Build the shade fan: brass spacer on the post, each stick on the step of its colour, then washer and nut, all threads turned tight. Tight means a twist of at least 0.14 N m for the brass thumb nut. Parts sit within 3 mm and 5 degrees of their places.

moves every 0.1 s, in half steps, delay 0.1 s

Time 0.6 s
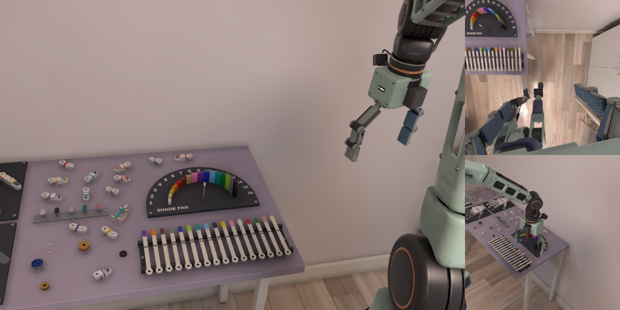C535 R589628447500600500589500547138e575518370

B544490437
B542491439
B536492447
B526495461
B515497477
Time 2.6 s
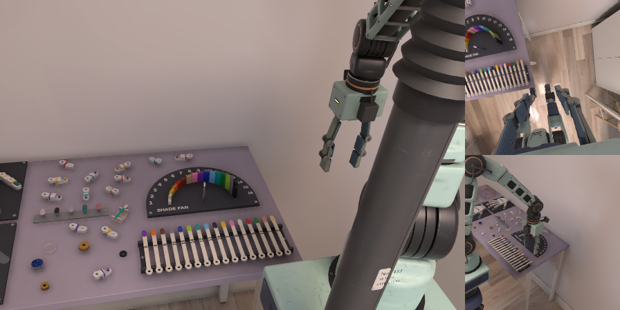C535 R566644451501600500595499532048e568516385

R382544467498490502500
R382544467500492502500
R386544467500492502500
R384544465500490502500
R384544469500490502500
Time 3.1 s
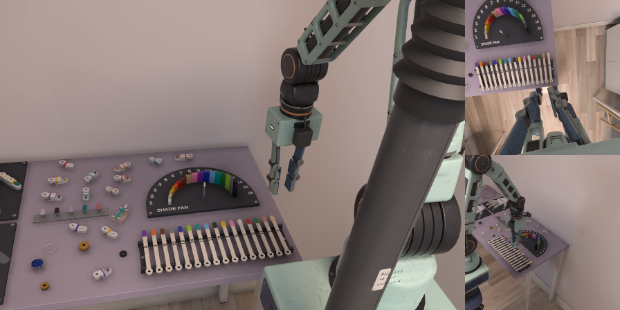C535 R534657442501600500592499540028e559518393

R384544469500492502500
R384544467500492502500
R384542467500490502500
R386542469500492502500
R382544469500492502500
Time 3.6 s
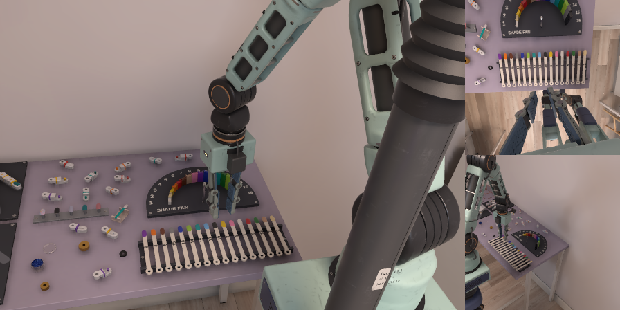C535 R502669433501600500588499548028e541526402

R382544469500492502500
R384544469500492502500
R386544469500492502500
R384544467500492502500
R384542469500494502500
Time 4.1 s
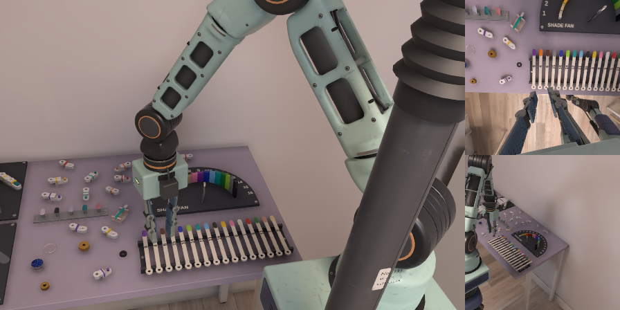C535 R470681424501600500584499554028e517540404

R384542469500496502500
R384540469500496502500
R382538469
R382534469
R384532469500498504500
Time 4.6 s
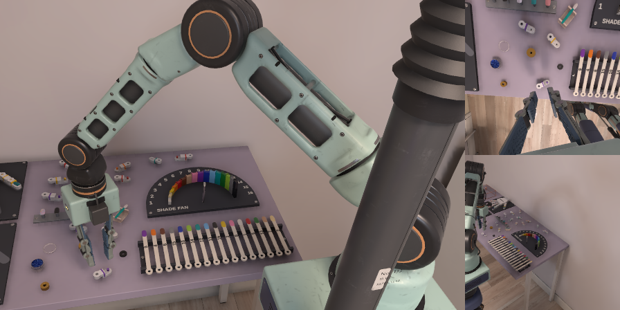C535 R441691416502600500582499557028e501556401

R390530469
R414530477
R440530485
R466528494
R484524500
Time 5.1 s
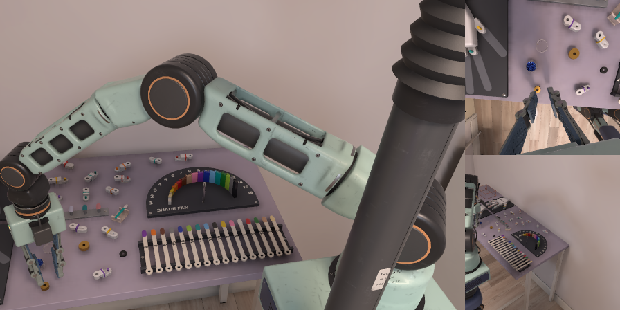C535 R417700409501600500582500557028e487580395

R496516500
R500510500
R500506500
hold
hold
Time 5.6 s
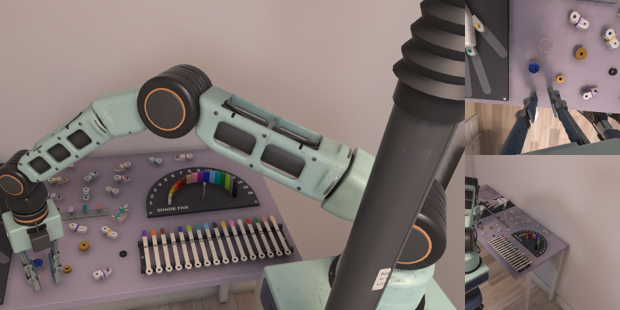C535 R416703409500600500582500557028e486582395

hold
hold
R502474504500504500500
R506450508500510500500
R514446522500522500500
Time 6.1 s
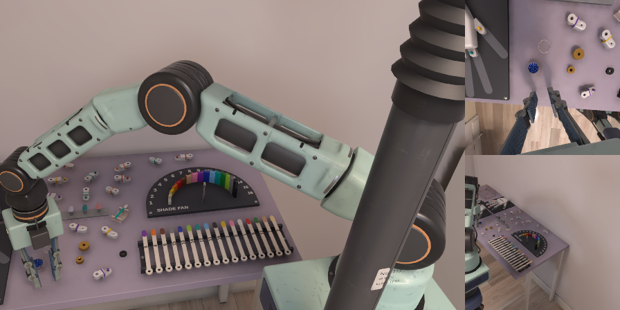C535 R417698410500600500584500554028e488577395

R524462536500534498500
R536484556500550498500
R545506566500558500500
R541526560500548500500e512502532
R530538544500530500500
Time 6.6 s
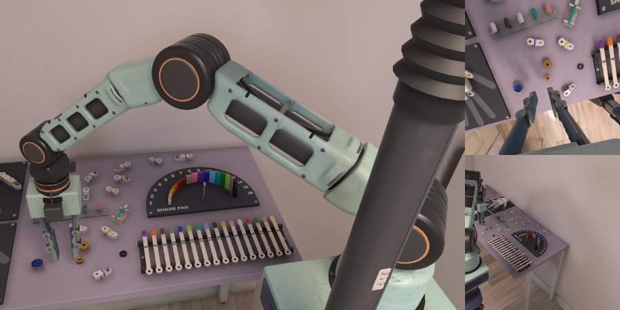C535 R425694422500600500598500518028e491571398

R518538528500514500500
R510528514
R504518504
R500512500
R498506500
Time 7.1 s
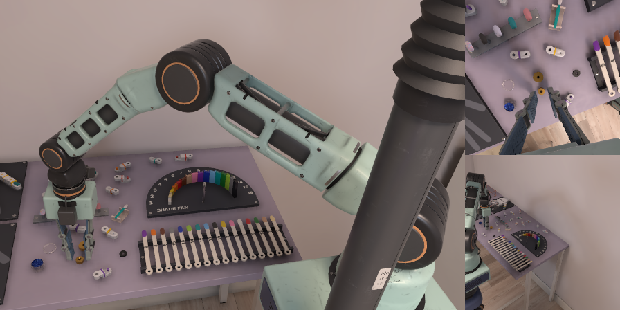C535 R429702427500600500600500509028e492575403

hold
hold
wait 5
R498508502
R498516506
R500520504
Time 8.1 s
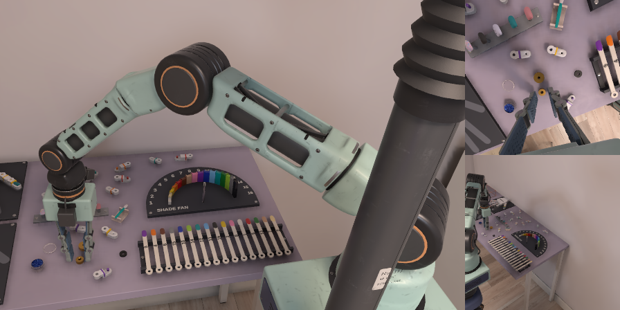C535 R428704428500600500600500509028e491577403

R500520502
R500514500
R500510500
R500510500
hold
hold
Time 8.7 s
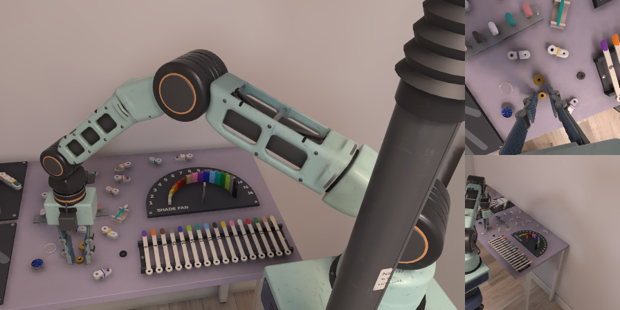C535 R428706428500600500600500509028e490579404

R500510500500502500490
R500510500500502500490
R500508500500500500490
R500508500500498500491
hold
hold
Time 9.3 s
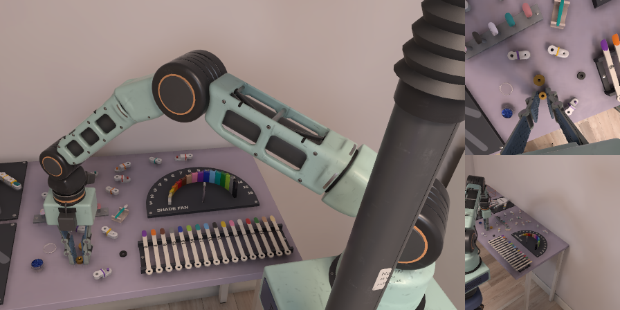C535 R428707428500600500600500509017e490580403

R502508498500500500492
hold
R502496498
R502478500
R502446504
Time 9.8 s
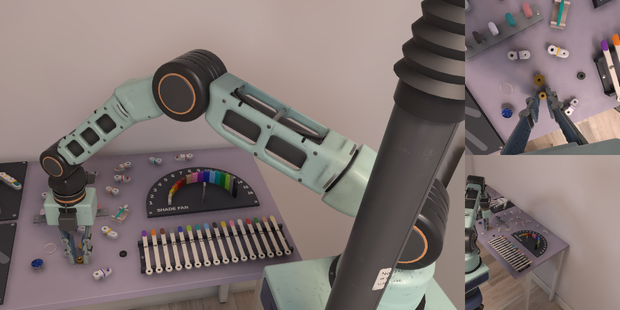C535 R428706428500600500600500509017e490579403

R508412508
R524406518
R544420536
R566448553
R585472569
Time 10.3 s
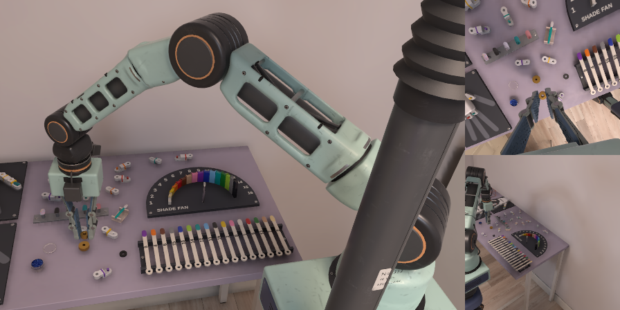C535 R435685434499600501600501509017e501560405

R595492577
R599498581
R599500579
R599500579
R601502581
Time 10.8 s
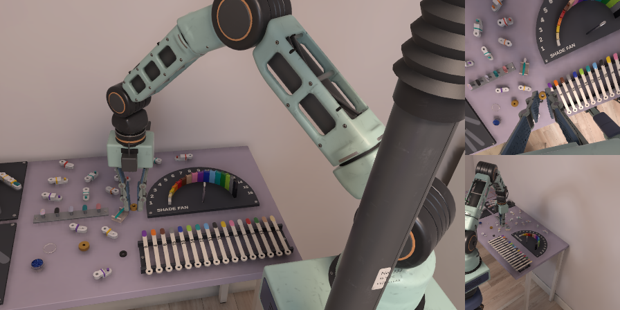C535 R462683455500600500600500509017e515553417

R601500581
R595500579
R595500577
R583502567
R564502551
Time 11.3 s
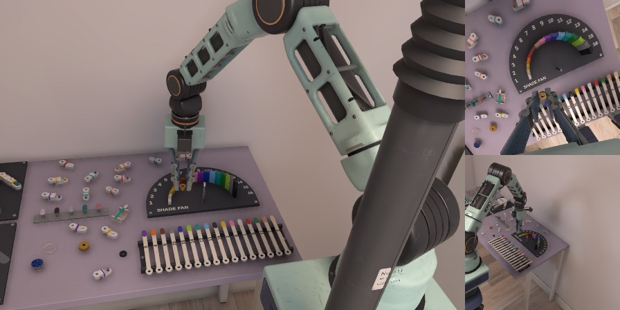C535 R488683477500600500600500509017e530552428

R542506536
R526508524
R516508514
R510506508
hold
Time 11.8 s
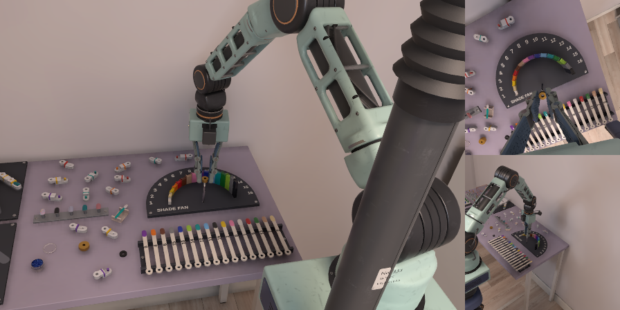C535 R498685484500600500600500509017e533554432

hold
R500500500
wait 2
R496502500
R494502500
R494504500
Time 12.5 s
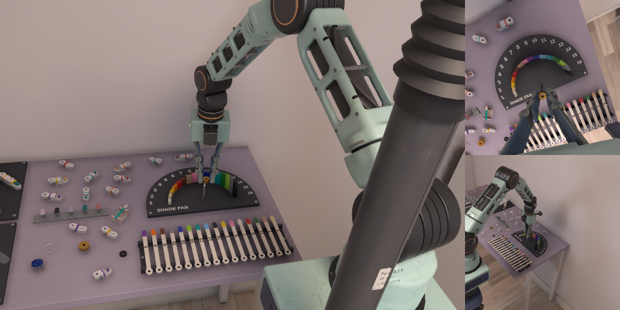C535 R497685485500600500600500509017e533554432

R498504500
R500508500
R500512500
hold
R500502500
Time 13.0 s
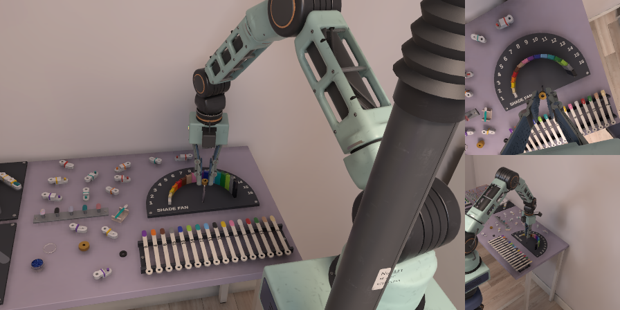C535 R497687485500600500600500509017e532556433

hold
hold
R500542500
R502580500
R502584500
R500558500
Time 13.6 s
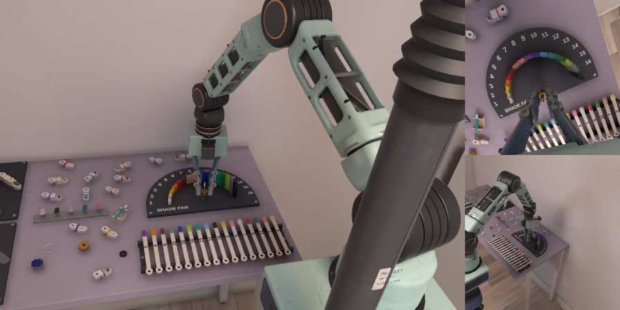C535 R497698485500600500600500509017e530561435

R500530500
hold
hold
hold
R500500500500500500510
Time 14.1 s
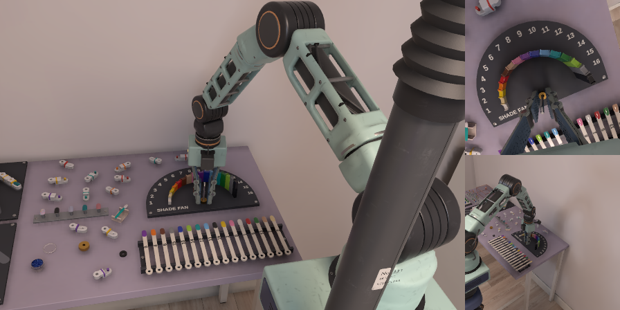C535 R497704485500600500600500509017e529567438

R500500500500500500505
hold
hold
R500484500
R500458500
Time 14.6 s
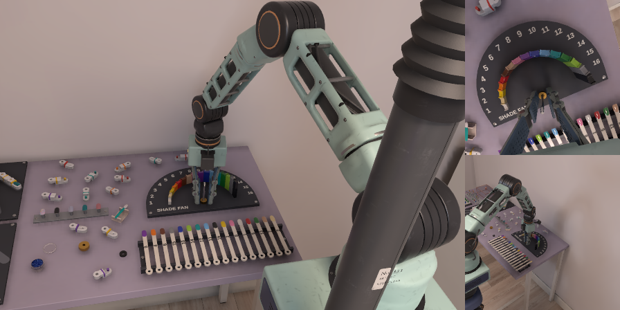C535 R497703485500600500600500509022e529566437

R500432500e522456486
R500412500498498500500e528446480
R510418492498494500500
R522444476500492500500
R544474454500492500500
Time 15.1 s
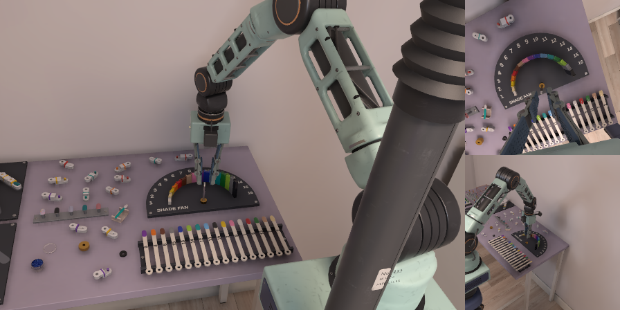C535 R499684482500600500599500512022e536552431

R563490431498488500500
R577500417498486500500
R581510413500486498500
R573524421500490498500
R557540437498494500500
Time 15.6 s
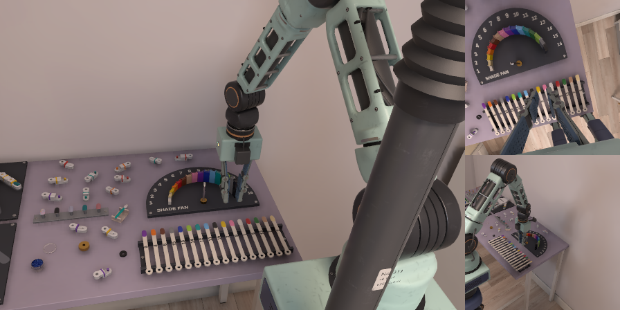C535 R519685461500600501597500523022e544539424

R542550458498496500500
R526552474498498498500
R512542486
R506532492
R504520498
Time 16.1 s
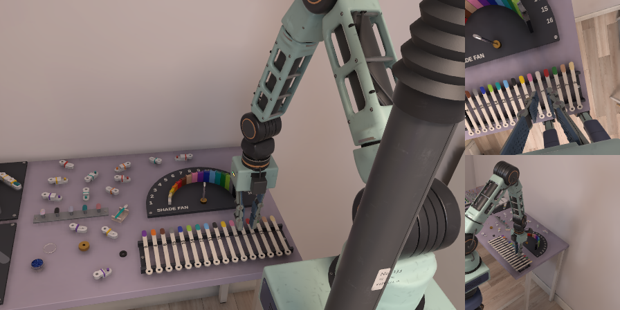C535 R525697454500600500597500525022e543545428

R502512500
R500508500
hold
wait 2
R500500500500500500489
hold
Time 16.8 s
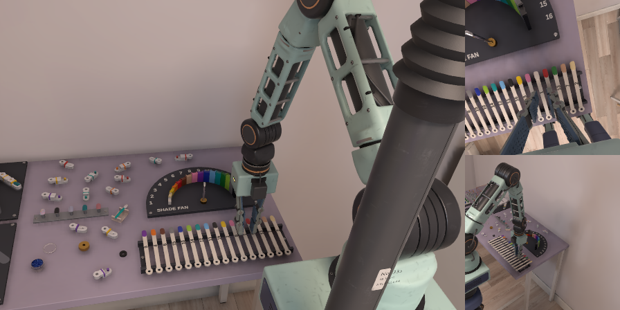C535 R525699454500600500597500525022e542546429

hold
hold
R498506498
R498516494
R500520488
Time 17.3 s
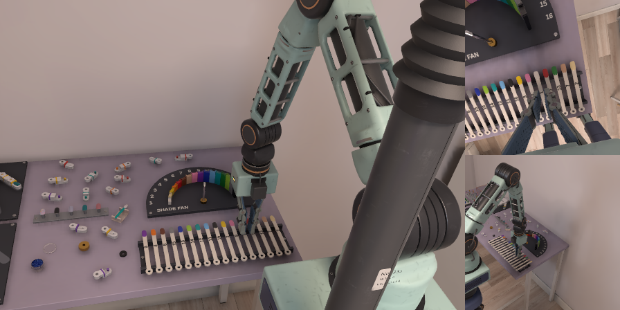C535 R525699454500600500597500525011e542546430

R504514480
R506508478
R506506478
R504504482
R502502492
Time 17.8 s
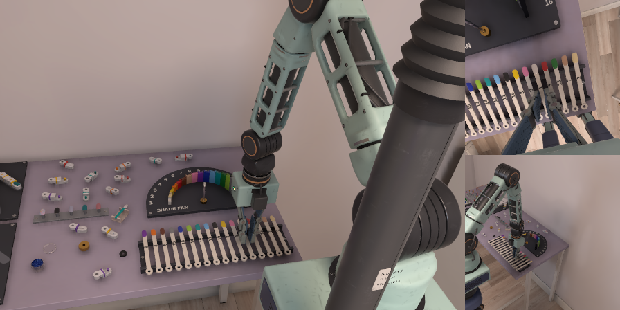C535 R526703449500600500597500525011e539548430

hold
hold
hold
R500500500500500500489
hold
hold
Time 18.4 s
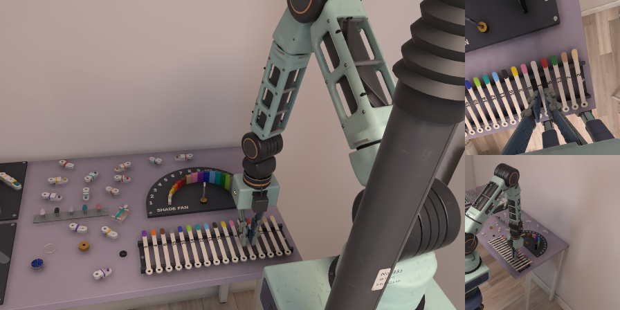C535 R526703448500600500597500525010e539548430

hold
hold
hold
R500490500
R500472500
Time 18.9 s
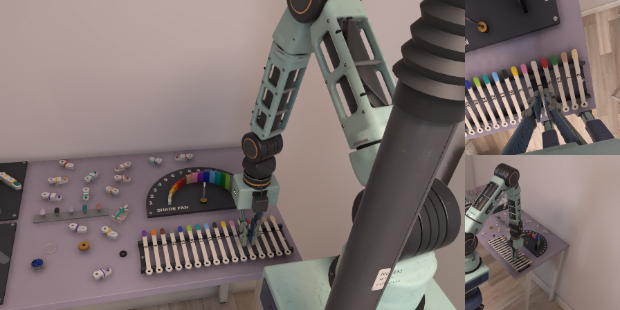C535 R526703448500600500597500525009e539547429

R496452504500492500500
R486434510500480500500
R474430520500464500500
R462442532500450500500
R452462540498440500500
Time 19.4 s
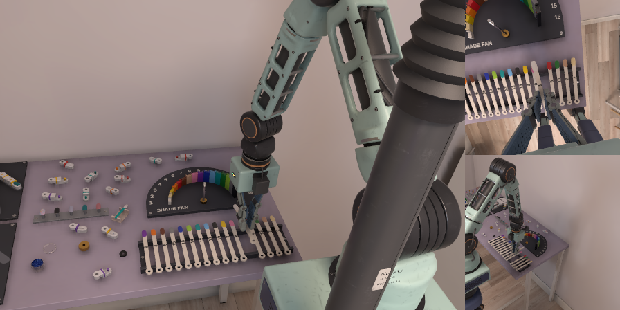C535 R522688451500600501590500544009e546538422

R446480546498434500500
R442490549500430500500
R440496547500428502500
R442500547500428502500
R440502551502426502500
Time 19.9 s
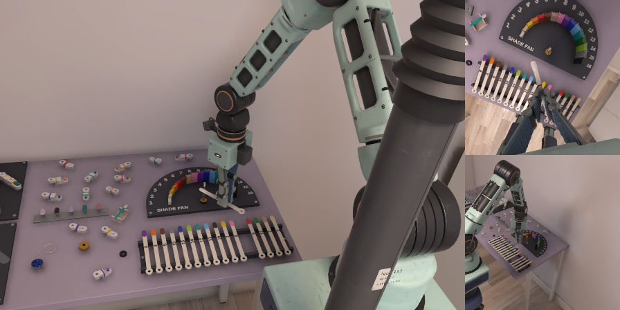C535 R507683464500600499545501589009e547545430

R436502555502430502500
R429500559502434502500
R432502555500450502500
R446504542500474500500
R462506528502490500500
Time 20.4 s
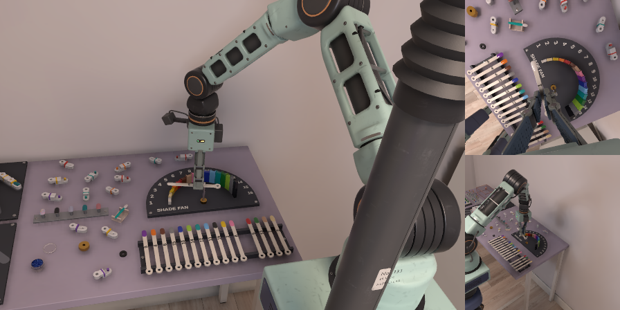C535 R490684479500600499490501599009e543559439

R476506518
R486506512
R492506508
R496504504
R498502502
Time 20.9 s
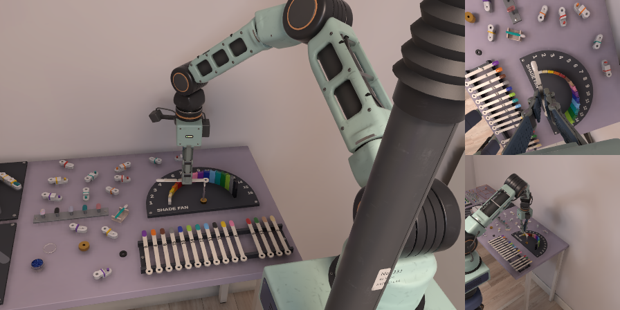C535 R485685483500600500488500599009e540562440

hold
hold
R500504500
R498508500
R498512500
R498512500
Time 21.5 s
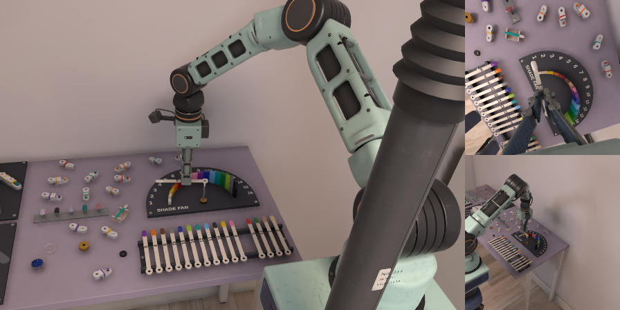C535 R484687483500600500488500599009e540564441

R500508500
hold
hold
hold
R498536500
